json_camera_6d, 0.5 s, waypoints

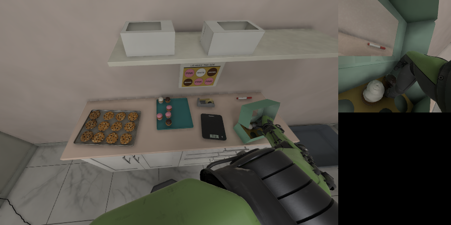R 646 78 824, 15 30 94, 59 -79 16, 47, tips 16 0 124, 15 81 125, 6 43 74, -10 41 68. Base. Camera 765, 0 -59 -80
{"arm": {"position": [0.646, 0.078, 0.824], "rotation": [-0.794, -0.533, 0.292, 0.589, -0.792, 0.157], "gripper": 0.047, "thumb": [0.016, 0.000, 0.124], "index": [0.015, 0.081, 0.125], "middle": [0.006, 0.043, 0.074], "ring": [-0.010, 0.041, 0.068]}, "base": [0.000, 0.000, 0.000]}

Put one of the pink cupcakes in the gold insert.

{"arm": {"position": [0.629, 0.072, 0.777], "rotation": [-0.909, -0.408, 0.079, 0.414, -0.867, 0.278], "gripper": 0.036, "thumb": [0.015, 0.012, 0.124], "index": [0.015, 0.081, 0.125], "middle": [0.006, 0.043, 0.074], "ring": [-0.010, 0.040, 0.066]}, "base": [0.000, 0.000, 0.000]}
